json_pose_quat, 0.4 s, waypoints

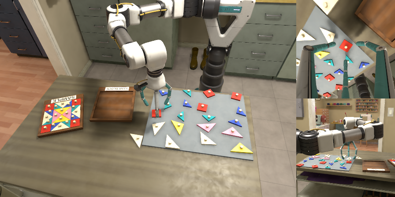R 571 -272 56, 0 -1 -100, -96 -27 0, 81, tips 0 -45 200, 41 24 200, -41 24 200. Base. Camera 1143 -126 758, -65 -21 -73, -23 97 -7
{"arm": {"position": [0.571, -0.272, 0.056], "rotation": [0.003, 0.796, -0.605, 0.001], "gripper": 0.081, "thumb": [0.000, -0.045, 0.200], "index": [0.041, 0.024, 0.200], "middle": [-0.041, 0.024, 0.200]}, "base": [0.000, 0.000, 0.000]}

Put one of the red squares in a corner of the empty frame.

{"arm": {"position": [0.572, -0.272, 0.053], "rotation": [0.002, 0.796, -0.605, 0.001], "gripper": 0.044, "thumb": [0.000, -0.028, 0.200], "index": [0.023, 0.014, 0.200], "middle": [-0.024, 0.014, 0.200]}}
